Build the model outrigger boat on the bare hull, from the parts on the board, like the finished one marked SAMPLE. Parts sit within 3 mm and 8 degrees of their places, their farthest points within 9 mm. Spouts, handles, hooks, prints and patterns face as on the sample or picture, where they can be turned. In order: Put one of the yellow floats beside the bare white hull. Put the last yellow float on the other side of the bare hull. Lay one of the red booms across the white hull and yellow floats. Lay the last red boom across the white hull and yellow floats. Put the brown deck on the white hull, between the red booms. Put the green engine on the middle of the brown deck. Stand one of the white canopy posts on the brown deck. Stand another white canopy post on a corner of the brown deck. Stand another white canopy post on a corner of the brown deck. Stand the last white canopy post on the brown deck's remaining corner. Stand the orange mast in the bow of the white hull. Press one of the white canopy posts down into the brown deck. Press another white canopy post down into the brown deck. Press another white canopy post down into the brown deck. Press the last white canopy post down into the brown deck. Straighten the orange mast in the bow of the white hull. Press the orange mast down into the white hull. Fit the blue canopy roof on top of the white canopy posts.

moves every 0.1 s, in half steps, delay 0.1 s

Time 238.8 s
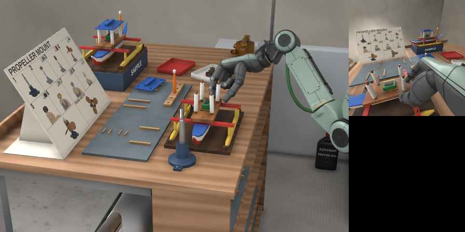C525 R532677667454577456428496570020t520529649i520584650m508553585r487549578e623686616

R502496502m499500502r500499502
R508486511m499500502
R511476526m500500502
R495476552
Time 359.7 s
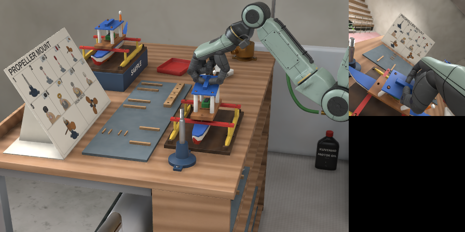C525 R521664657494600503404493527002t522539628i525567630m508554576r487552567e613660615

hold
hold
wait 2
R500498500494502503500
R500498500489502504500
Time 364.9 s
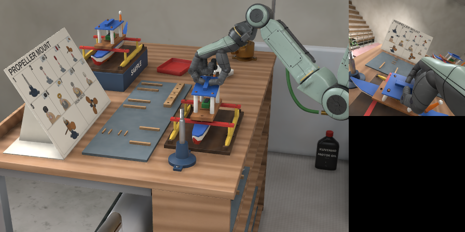C525 R521665657486597481406492533002t522540628i525568631m508554576r487552567e615660617

hold
hold
hold
R500498500494500501500
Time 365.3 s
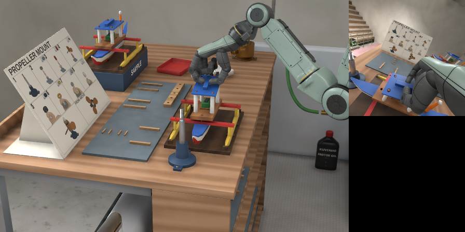C525 R521664656485597481406492533002t522540628i525568631m508554576r487552567e615660617

R500498500486500503500
R500500500484500503500
R500500500487502505500
R500500500492502503500
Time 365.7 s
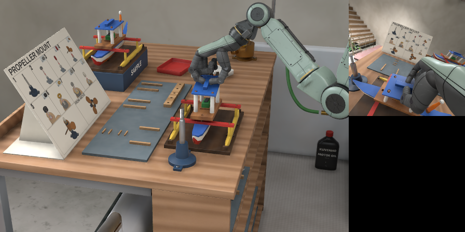C525 R520664656484595473406493533002t522539628i525568631m508554576r487552567e614660618

R500500498496500501500
Rt501509496i501493496
hold
hold
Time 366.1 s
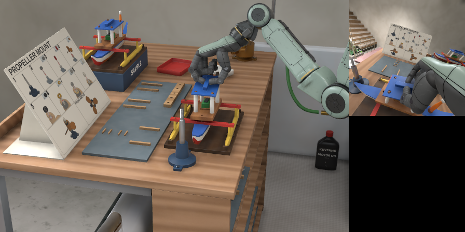C525 R520664656482594470406493534002t522540628i525568631m508554576r487552567e615660619

hold
hold
R500500500494500501500
R500500500489500504500
R500500502487502505500
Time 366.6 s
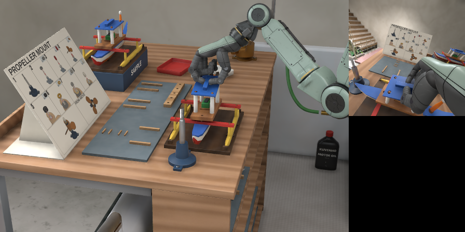C525 R520664656482593468406494534002t522540628i525568631m508554576r487552567e615660619

R502500502487502505500
R500500500490500502500
R500500500492500501500
hold
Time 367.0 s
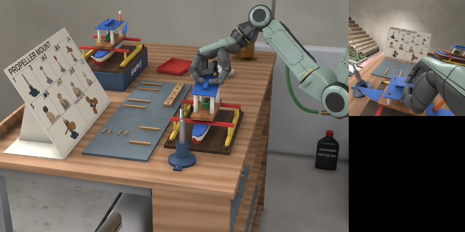C525 R520664656479589460407494535002t522540628i525568631m508554576r487552567e615660620

R500500500496500501500
hold
hold
hold
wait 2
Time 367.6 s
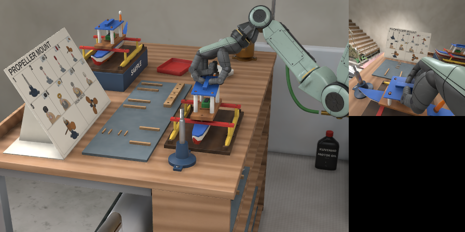C525 R520664656479588458407495535002t522540628i525568631m508554576r487552567e615660620

R502500500494502501500
R502500500488504502500
R502502500487504505500
R502502500487504505500
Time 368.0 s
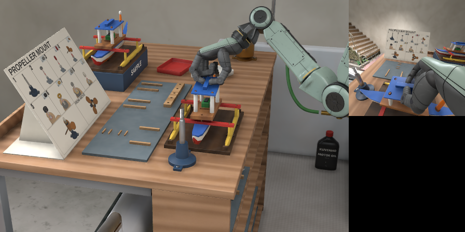C525 R520664655477585453407495537002t521540628i525568631m508554576r487552567e615660620

R502502500
R500504500
R498506500
R498506500
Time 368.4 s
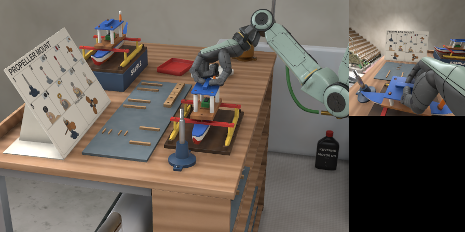C525 R520665655475583450408496539002t521540628i525568631m508554576r487552567e616660620

R498504498
R499502496
hold
R504500497
